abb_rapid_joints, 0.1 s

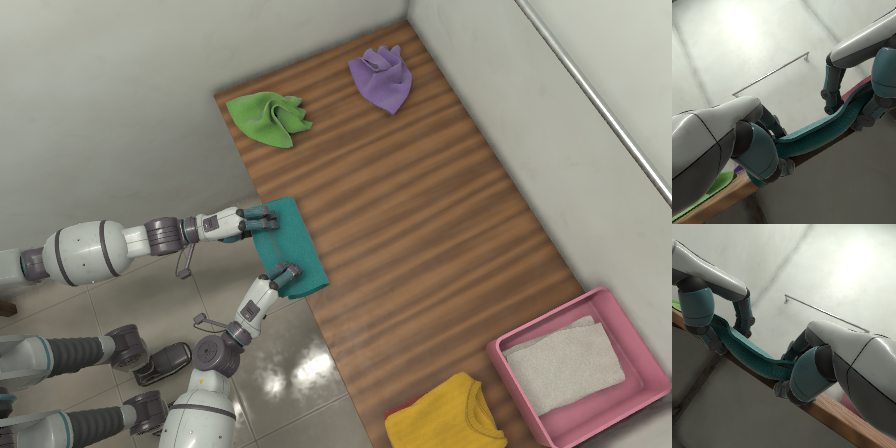R joints 25 33 -63 101 -85 -39 114, 570 21 12, 75 31 -59, 54 23 81, 16, tips 21 39 154, 30 75 155, 6 74 156. L joints -6 10 -7 104 -10 8 17, 572 155 14, 79 -16 -59, -58 11 -81, 19, tips 21 -37 153, 30 -78 154, 6 -73 155. Torso joints 535. Base. Camera 562 -269 1148, 14 30 -94, 90 -43 0
T_ROB_R: MoveAbsJ [24.5,33.2,-63.0,100.5,-84.9,-39.2,113.6], vmax, fine, tool0;
T_ROB_R: g_MoveTo 15.8;
T_ROB_R: Set_thumb [21.3,38.5,153.6];
T_ROB_R: Set_index [30.0,75.1,155.4];
T_ROB_R: Set_middle [5.7,74.3,155.5];
T_ROB_L: MoveAbsJ [-5.5,9.8,-6.8,104.0,-10.3,8.3,17.3], vmax, fine, tool0;
T_ROB_L: g_MoveTo 19.0;
T_ROB_L: Set_thumb [21.3,-36.5,153.2];
T_ROB_L: Set_index [30.2,-78.4,154.3];
T_ROB_L: Set_middle [5.7,-73.4,154.5];
Set_torso [534.9];
Set_base [0.0,0.0,0.0];

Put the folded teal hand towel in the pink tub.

T_ROB_R: MoveAbsJ [24.6,33.7,-62.9,101.9,-81.2,-38.7,110.5], vmax, fine, tool0;
T_ROB_R: g_MoveTo 0.0;
T_ROB_R: Set_thumb [21.3,44.5,153.1];
T_ROB_R: Set_index [30.0,67.6,154.4];
T_ROB_R: Set_middle [5.7,66.8,154.5];
T_ROB_L: MoveAbsJ [-5.8,10.3,-7.1,105.0,-10.2,6.5,17.6], vmax, fine, tool0;
T_ROB_L: g_MoveTo 10.7;
T_ROB_L: Set_thumb [21.3,-41.5,153.2];
T_ROB_L: Set_index [30.2,-74.4,154.3];
T_ROB_L: Set_middle [5.7,-68.5,154.7];
Set_base [-0.1,0.0,0.0];
